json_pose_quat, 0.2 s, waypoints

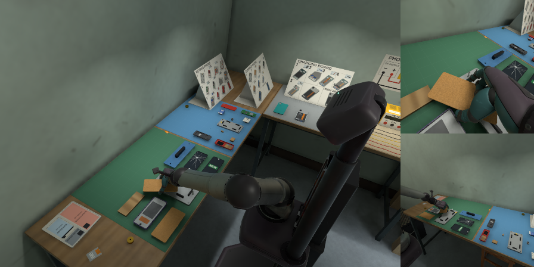R 561 112 62, 36 23 -91, 54 -84 0, 47, tips 15 6 125, 16 93 126, 6 44 66, -10 42 59, -21 41 53. Base. Camera 46 741 1012, 36 -70 -62, -87 -49 5
{"arm": {"position": [0.561, 0.112, 0.062], "rotation": [0.061, -0.936, -0.276, -0.208], "gripper": 0.047, "thumb": [0.015, 0.006, 0.125], "index": [0.016, 0.093, 0.126], "middle": [0.006, 0.044, 0.066], "ring": [-0.010, 0.042, 0.059], "little": [-0.021, 0.041, 0.053]}, "base": [0.000, 0.000, 0.000]}

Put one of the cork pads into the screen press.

{"arm": {"position": [0.524, 0.056, 0.056], "rotation": [0.006, -0.975, -0.039, -0.220], "gripper": 0.032, "thumb": [0.015, 0.011, 0.125], "index": [0.015, 0.089, 0.127], "middle": [0.006, 0.043, 0.067], "ring": [-0.010, 0.042, 0.058], "little": [-0.021, 0.040, 0.053]}}
